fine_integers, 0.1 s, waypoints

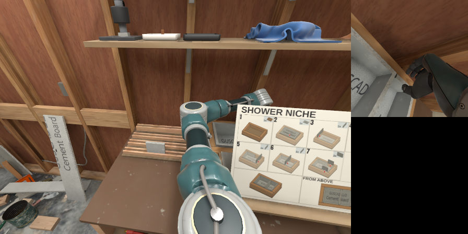R -40 -838 161, -29 -17 -94, 35 -93 6, 27, tips 15 26 124, 21 68 125, 4 68 125, -13 68 122, -28 69 109. Base. Head -66 33. Camera 86 -89 595, 34 -76 -55, -91 -41 0
-4043,-83811,16103,29364,5146,-4780,2708,1496,2576,12425,2062,6790,12543,353,6777,12530,-1310,6780,12199,-2762,6949,10941,0,0,0,-11524,5764

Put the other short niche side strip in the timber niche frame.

-132,-80409,16349,29691,5223,-4094,2699,1424,2588,12442,2059,6721,12564,355,6823,12529,-1308,6812,12197,-2734,7023,10943,1,-43,4,-11363,5801
